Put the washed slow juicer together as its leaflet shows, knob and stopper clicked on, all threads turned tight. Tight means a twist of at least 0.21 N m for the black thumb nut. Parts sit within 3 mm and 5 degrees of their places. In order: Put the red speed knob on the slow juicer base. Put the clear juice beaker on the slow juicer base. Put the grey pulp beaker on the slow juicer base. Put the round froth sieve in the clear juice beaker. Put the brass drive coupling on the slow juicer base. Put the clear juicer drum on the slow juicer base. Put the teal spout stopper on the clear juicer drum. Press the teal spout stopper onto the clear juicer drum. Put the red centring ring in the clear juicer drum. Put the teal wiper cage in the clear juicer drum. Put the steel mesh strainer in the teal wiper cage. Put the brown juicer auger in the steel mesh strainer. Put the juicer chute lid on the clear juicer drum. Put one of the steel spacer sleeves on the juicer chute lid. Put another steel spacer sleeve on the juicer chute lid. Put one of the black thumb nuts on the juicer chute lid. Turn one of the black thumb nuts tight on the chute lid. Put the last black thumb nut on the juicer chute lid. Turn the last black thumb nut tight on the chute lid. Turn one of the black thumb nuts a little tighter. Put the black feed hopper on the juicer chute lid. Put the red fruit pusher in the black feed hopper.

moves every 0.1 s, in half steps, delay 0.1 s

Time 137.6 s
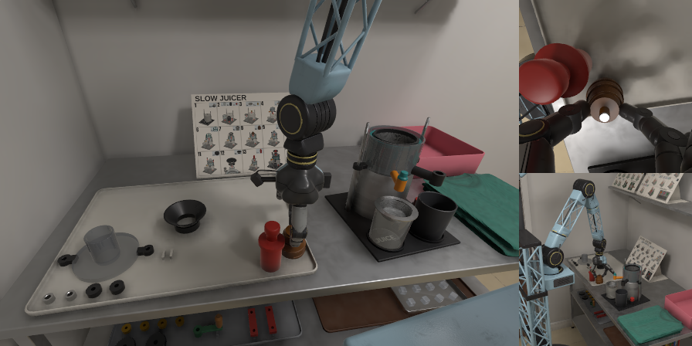C531 R526610368501600500503500600037t500468676i530619662m500528677r470620662e550433335

Ri500492506m500482495r500492506
Ri500492506r500492505
R500498500i500492505r500492505
R500492500i500493504r500494504
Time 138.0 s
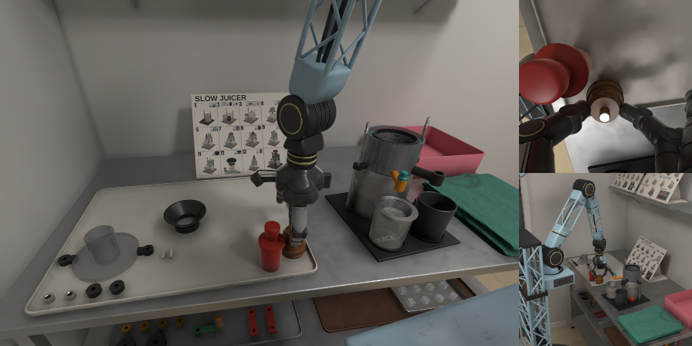C531 R526610368501600500503500600036t500468675i530611668m500528677r470609669e550433335

R500486500i500496502r500493504
R500484500i500495503
R502486499i500494503r500497502
R500490500r500497501
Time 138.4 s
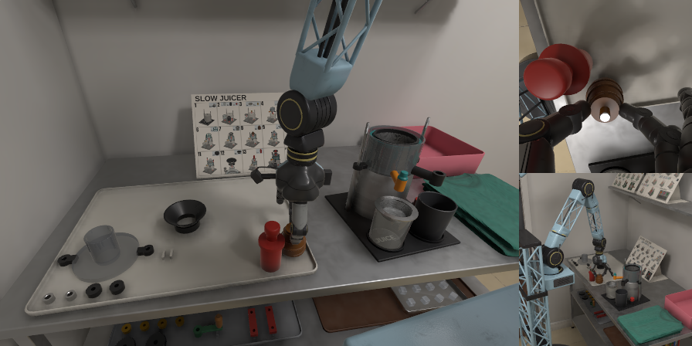C531 R526608368501600500503500600036t500468675i530603673m500528678r470601674e551431334

hold
Ri500497501r500499500
Ri500497501r500497501
Ri500496501r500496502
R502488499
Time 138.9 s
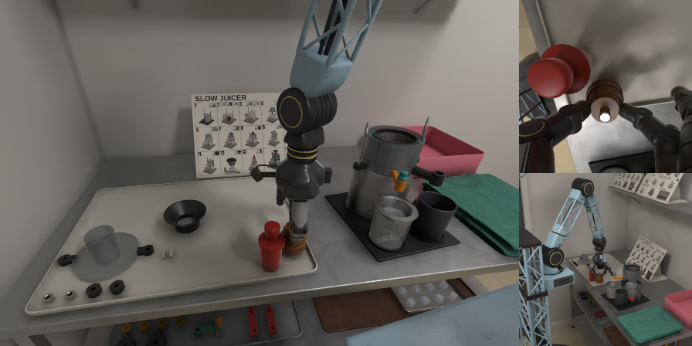C531 R526607368501600500503500600036t500468675i530596676m500528678r470598675e551431333

R502474499
R504448501
R510424506
R518404512
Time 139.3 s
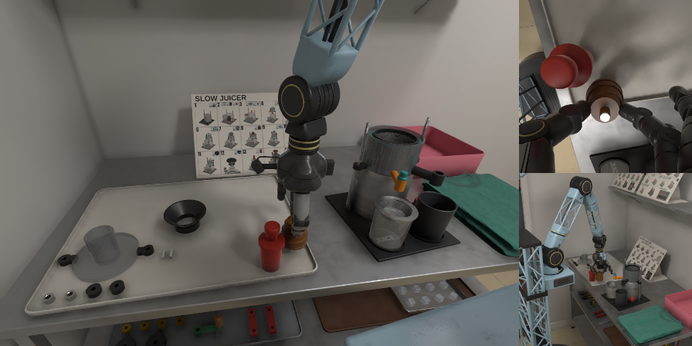C531 R526600368501600500503500600036t500468675i530594676m500528678r470595676e554428329

R525394516
R535392521
R543394528
R551400534
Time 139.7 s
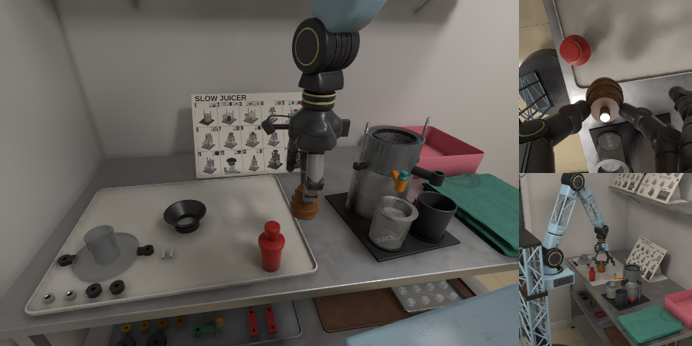C531 R532579371500600500503500600036t500468675i530594676m500528678r470595676e566418314

R556404536
R559408542
R564412542
R569416545
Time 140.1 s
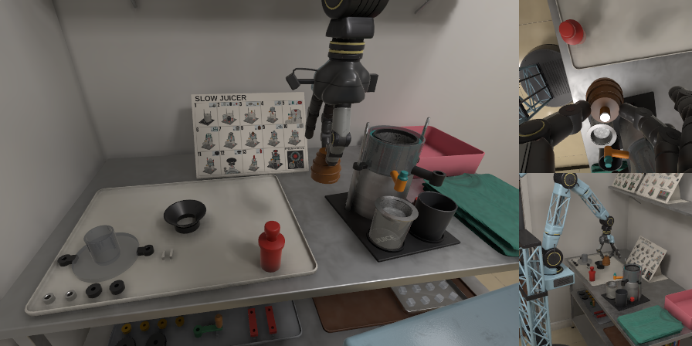C531 R543560379500600500503500600036t500468675i530594676m500528678r470595676e575413302

R571418545
R574420548
R574426550
R579434553502502499500
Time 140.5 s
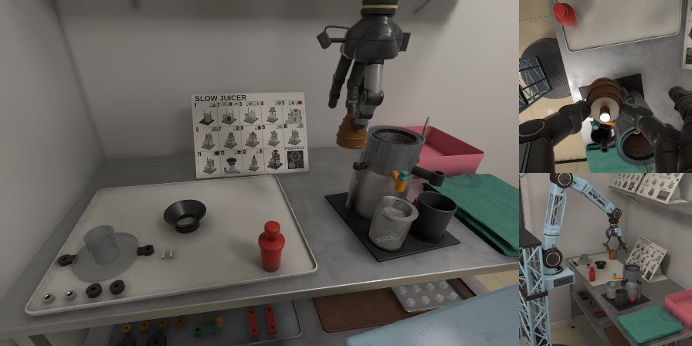C531 R558544388500600500503500600036t500468675i530594676m500528678r470595676e580411295

R583442554
R590456556
R592478562
R592506562
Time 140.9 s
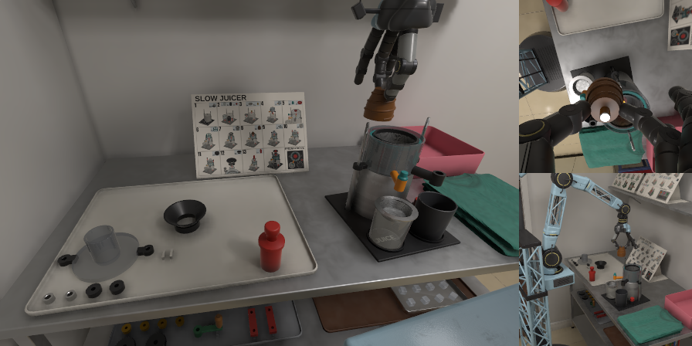C531 R575533399500600501504499600036t500468675i530594676m500528678r470595676e583411295

R586530557
R573546546
R553556533
R531552521
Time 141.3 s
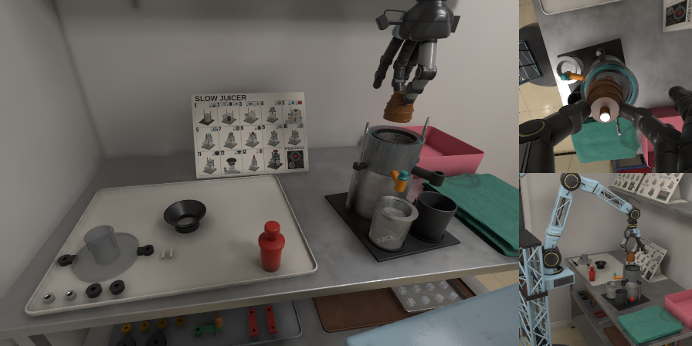C531 R591540410500600500504500600036t500468675i530594676m500528678r470595676e585414307

R512540507
R502522501
hold
R499500498
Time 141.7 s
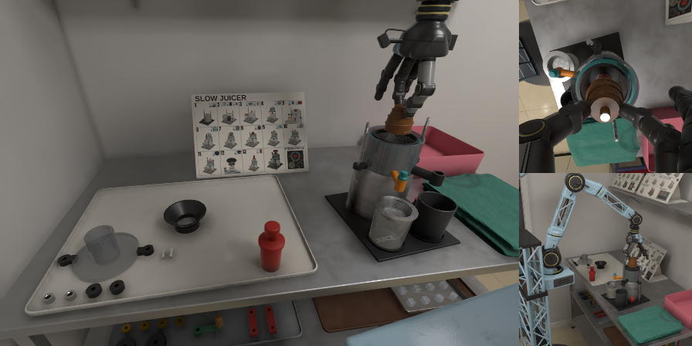C531 R594547412500600500504500600036t500468675i530594676m500528678r470595676e586416314

hold
hold
R498506501502500499500
R498514501
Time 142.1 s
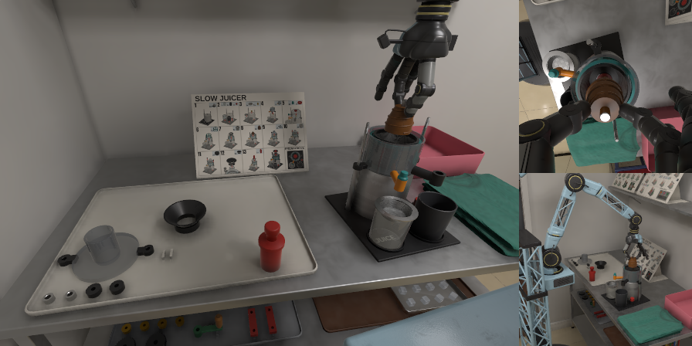C531 R594547412500600501504499600036t500468675i530594676m500528678r470595676e586416314

R499524498
R500528500e508506514
R500536500
R500540500
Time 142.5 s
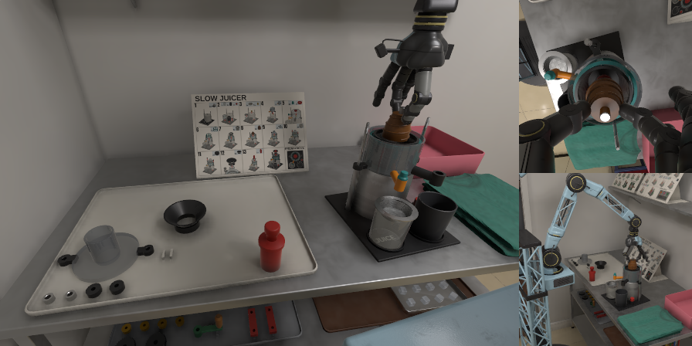C531 R594553412501600501504499600036t500468675i530594676m500528678r470595676e587417315

R499544498
R500542500
R502538499
R500534500
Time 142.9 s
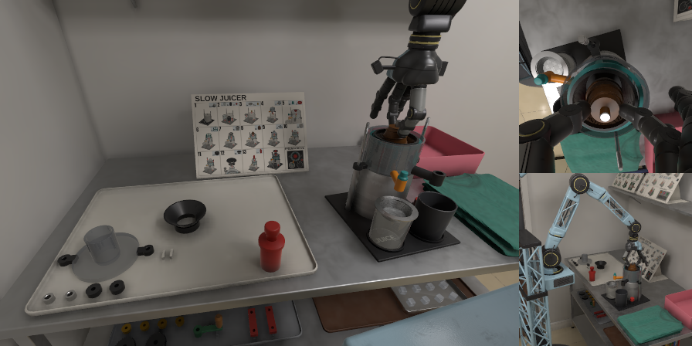C531 R594562412500600501504499600036t500468675i530594676m500528678r470595676e587419320

R500526500
R500518500
R499510498
hold
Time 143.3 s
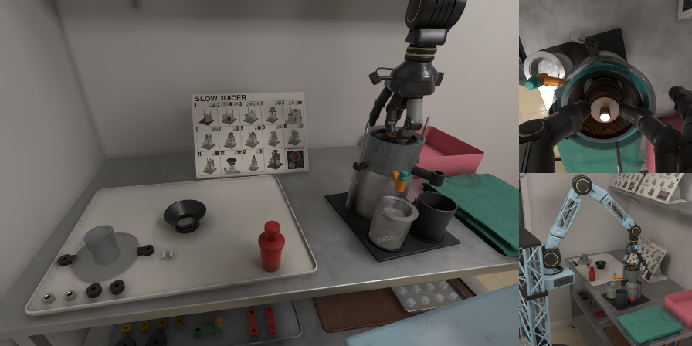C531 R594567412500600501504499600036t500468675i530594676m500528678r470595676e588421324

hold
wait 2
Rt500506499m500491498
Rt500501500m500499500
Rt500499500m500501500
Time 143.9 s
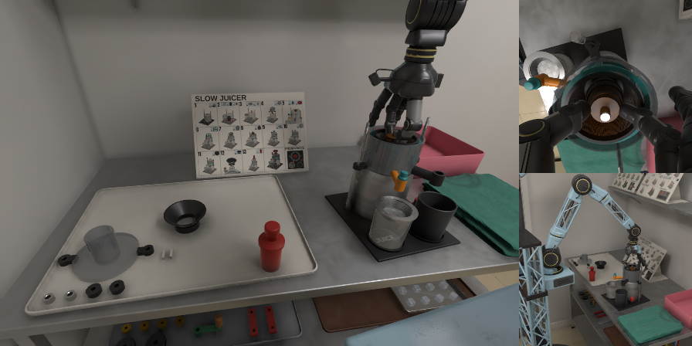C531 R594567411500600501504499600037t500468675i530594676m500528678r470595676e588421324

hold
Rt500499500m500501500
Rt500498500i500502499m500502500r500502499
Rt500497500m500503500
Ri500504498m500503500r500504498
Rt500499500i500503499m500503500
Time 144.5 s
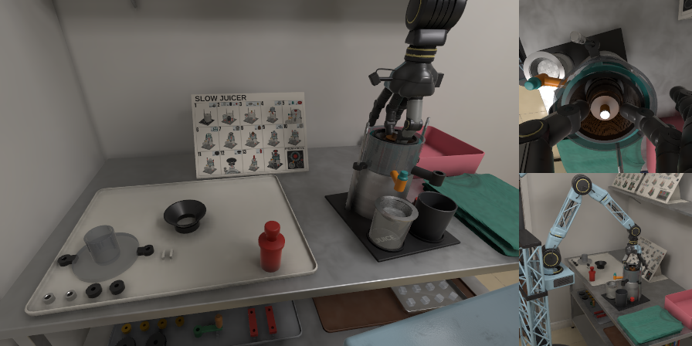C531 R594567412500600502504498600042t500465676i530595675m500531678r470596676e588421324

Rm500503500r500502499
hold
Rm500503500
Rm500503500
Rm500503500
hold
R500498500m500503500
R500484500
R496468499m500503501
R478456494i500507496r500508496
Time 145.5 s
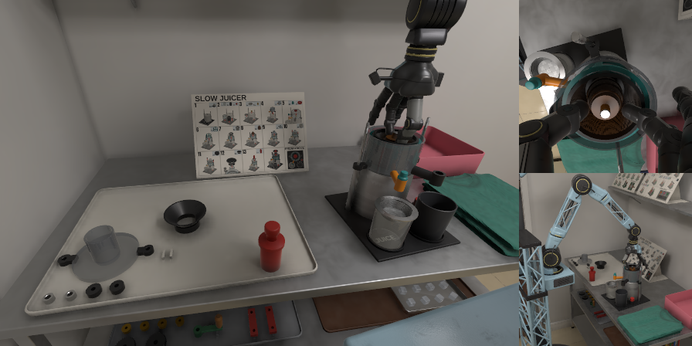C531 R594566412500600502504498600046t500465676i530598674m500534677r470599675e588420323

R450456485t500497500i500515491m500502500r500516490
R419470477t500493500i500516490m500504500r500516490
R398490470t500490500i500514491m500507500r500515489
R390508468t500488500i500510493m500510500r500512491
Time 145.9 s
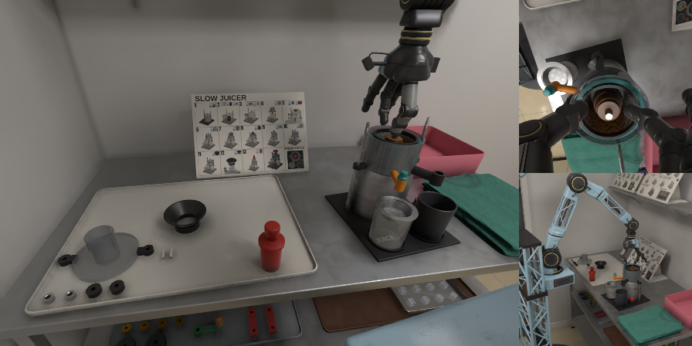C531 R585558409500600502504498600051t500463676i530610667m500537678r470612667e585417317

R388518469t500490500i500508494m500509500
R389524466i500507495r500504496
R390526468
R390528468r500502498
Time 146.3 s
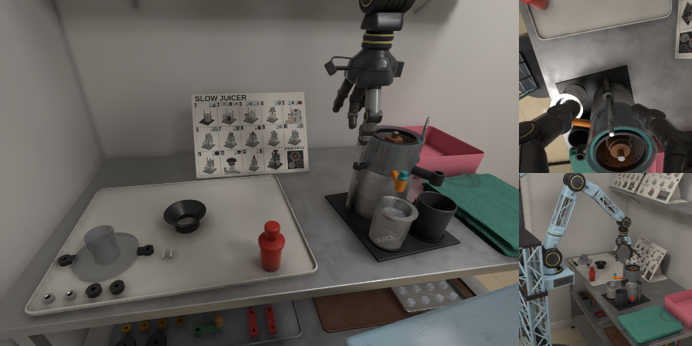C531 R562561403501600502504498600072t500452676i530622659m500547678r470624658e578417315

R390528468r500503497
R389528466r500503497
R390528468r500505496
R390528468498498501500r500505496
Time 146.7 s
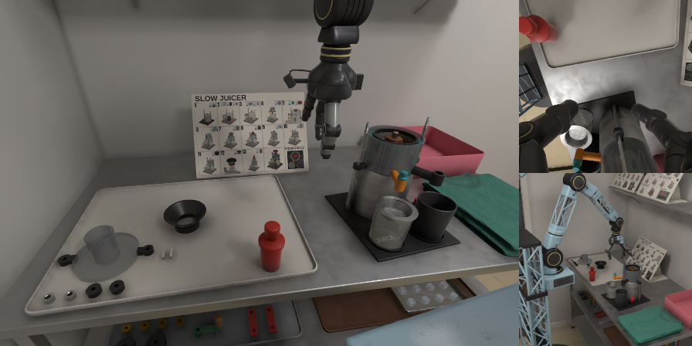C531 R540567396501600501504498600074t500450676i530625657m500547678r470620661e570418316

R390528468
R390528468
R389528466501500502500
R390528468
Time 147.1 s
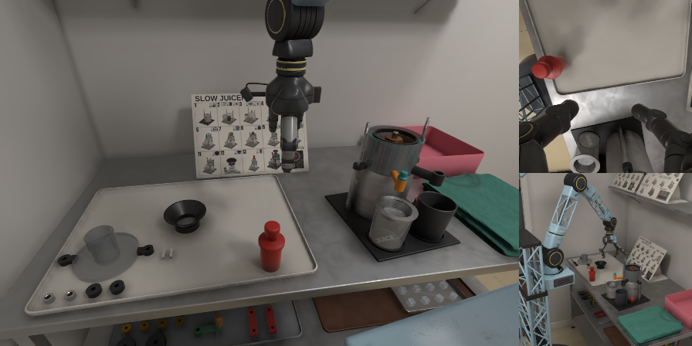C531 R517572390501600500503499600074t500450676i530624657m500547678r470624657e560421320

R390528468
R391528468
R391526468
R391526466499500502500
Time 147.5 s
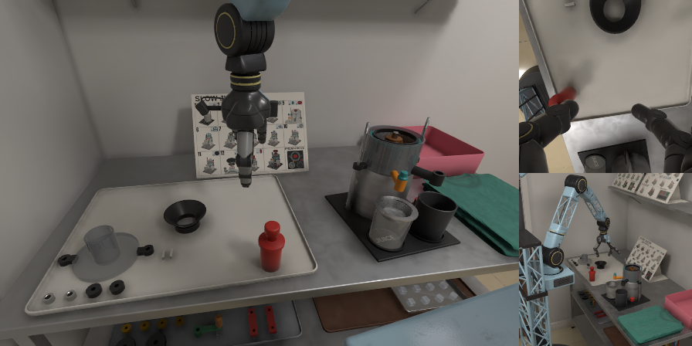C531 R495578383501600501503499600074t500450676i530624657m500547678r470625657e548426322

R389526466
R390528468
R390528468
R390528468e436540507
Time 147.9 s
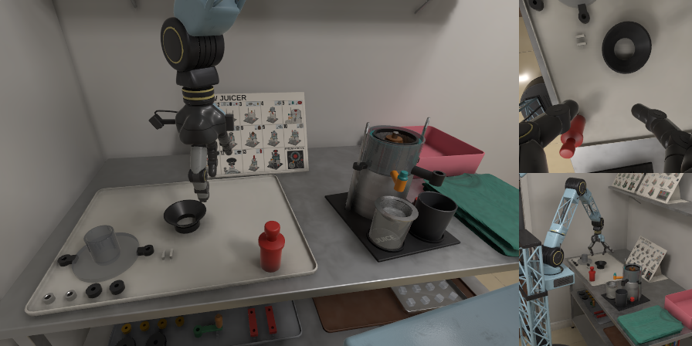C531 R472584377501600500503500600074t500450676i530624657m500547678r470625657e534432324

R390528468
R390528468
R390528468
R391528466
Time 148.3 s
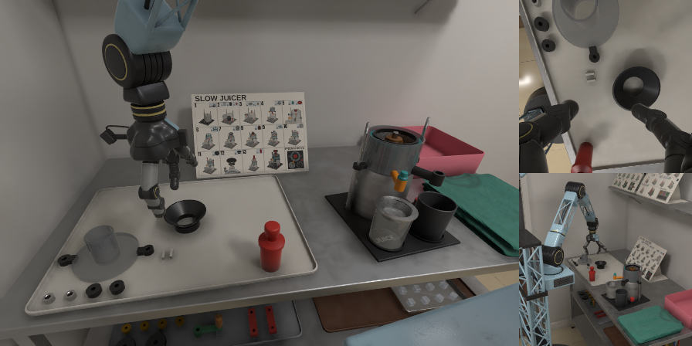C531 R450589370501600500503500600074t500450676i530624657m500547678r470625657e520441325

R393528467
R396528471
R405526472
R423522478
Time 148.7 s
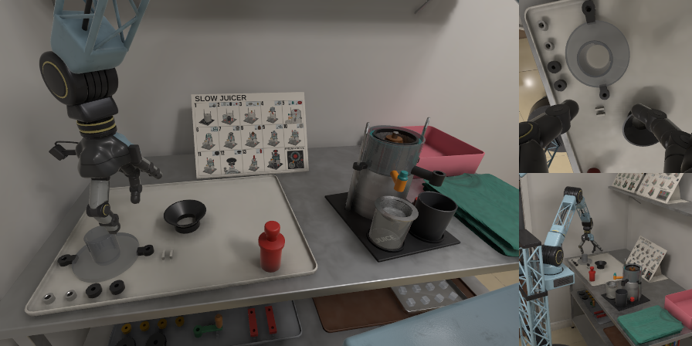C531 R428595364501600500503500600074t500450676i530624657m500547678r470625657e506452323

R443518483
R466516491
R484514496
hold
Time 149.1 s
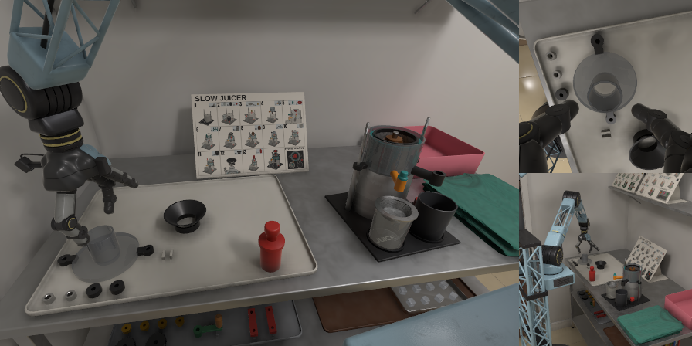C531 R415600360501600500503500600074t500450676i530624657m500547678r470625657e498460322

hold
hold
R500500500
R500502500498500501500
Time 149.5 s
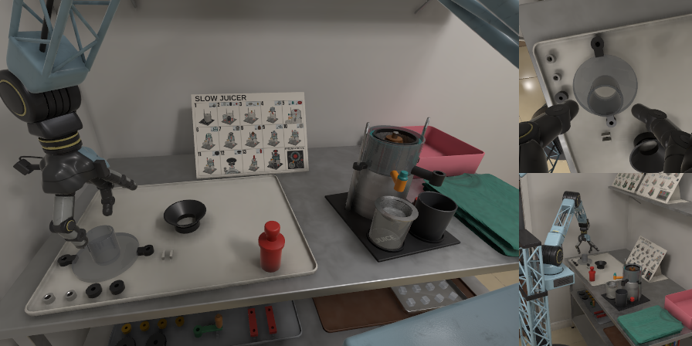C531 R415600360500600500503500600074t500450676i530624657m500547678r470625657e498460322

R500512500
R501522502
R500530500
R500532500t500502500m500498500
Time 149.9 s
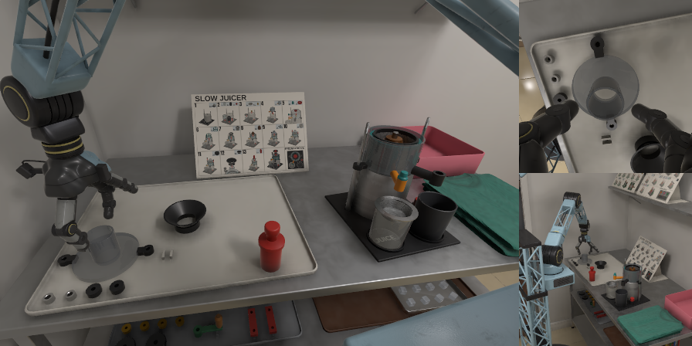C531 R414603360500600499503501600074t500450676i530624657m500547678r470625657e497462323

R502528499t500505500m500495500
R502520499t500509500m500491500
R502510499t500511500m500489500
Rt500503500m500495499r500499501
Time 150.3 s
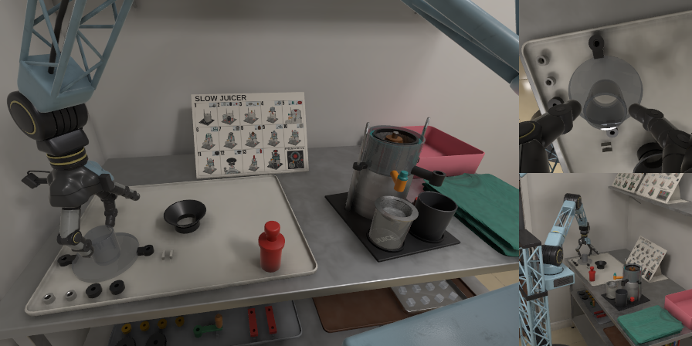C531 R414609360500600499503501600062t500456676i530624657m500541678r470625657e495465324

Rt500513498i500497503m500481496r500496503
Rt500522494i500494505m500467489r500494506
R500498500t500529491i500493506m500458484r500493506
Rt500527492i500492506m500460485r500492506
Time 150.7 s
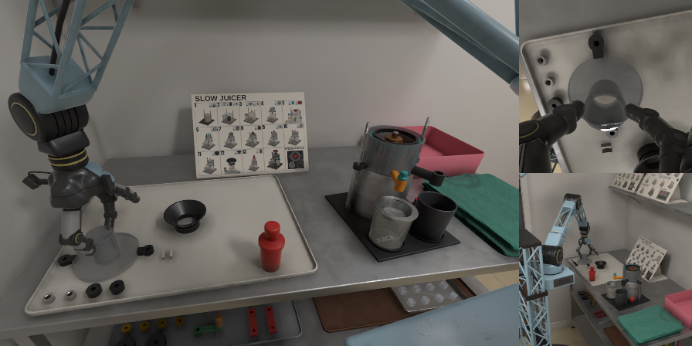C531 R415609360500600499503501600053t500460675i530620661m500536677r470620661e495465324

Rt500528492i500492506r500492506
Rt500526493i500492506m500461486r500492506
Rt500525493i500492505m500463487r500492505
Rt500524494i500492505m500464488r500492505
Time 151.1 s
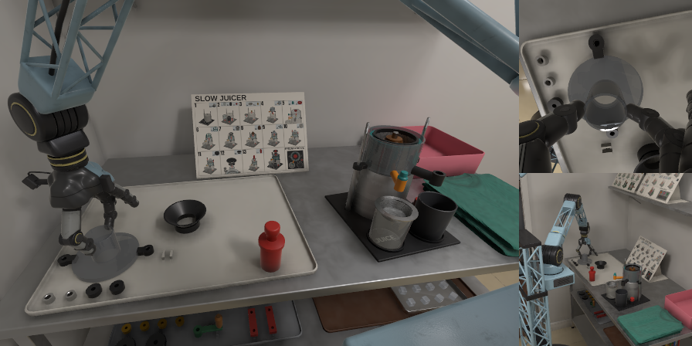C531 R414609360500600499503501600052t500461675i530611668m500536677r470611668e495465324

Rt500523494i500493504r500493504
Ri500493504m500465489r500493504
Ri500494503r500494503
R502496499i500495503m500466489r500495502
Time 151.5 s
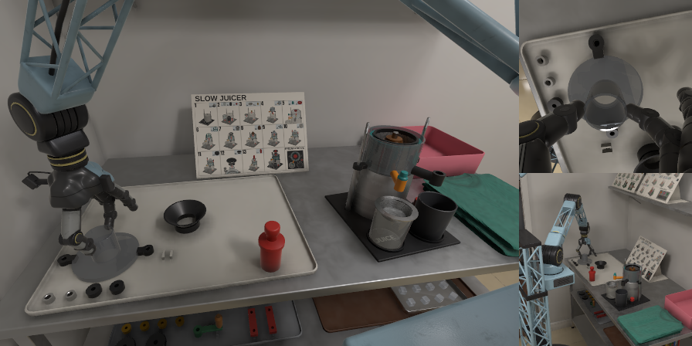C531 R414609360500600499503501600052t500461675i530602673m500537678r470602673e495465324

Rt500522494i500496502r500496502
Ri500497501r500496502
hold
Ri500498501
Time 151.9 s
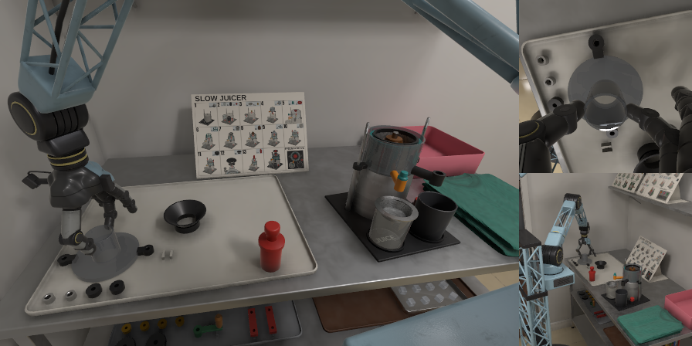C531 R415609360500600499503501600052t500461675i530597675m500537678r470596676e495465323

hold
R500492500
R500480500
R502474501
R509476502
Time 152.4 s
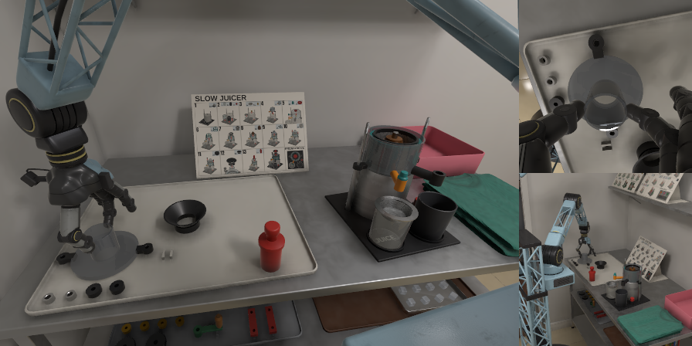C531 R414606360500600499503501600052t500461675i530596676m500537678r470595676e496464323

R522476506
R541466513
R564452520
R581444523e565440509
